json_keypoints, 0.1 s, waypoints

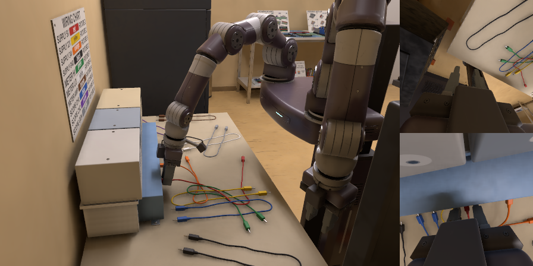R 508 72 849, 20 0 -98, 0 -100 0, 30. L 200 446 956, -10 -18 -98, 41 -90 12, 32. Base. Camera 551 933 1415, -15 -89 -43, -99 16 1
{"right": {"points": [484.3, 72.1, 966.3, 507.9, 97.1, 848.7, 508.1, 47.2, 848.7]}, "left": {"points": [212.7, 466.9, 1073.5, 210.9, 422.3, 959.2, 189.7, 469.0, 953.0]}, "base": [0.0, 0.0, 0.000]}

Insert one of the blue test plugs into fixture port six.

{"right": {"points": [477.5, 72.5, 980.2, 501.0, 98.4, 862.6, 501.1, 47.6, 862.4]}, "left": {"points": [212.3, 466.8, 1073.6, 210.6, 422.0, 959.4, 189.9, 468.9, 953.0]}, "base": [0.0, 0.1, 0.001]}
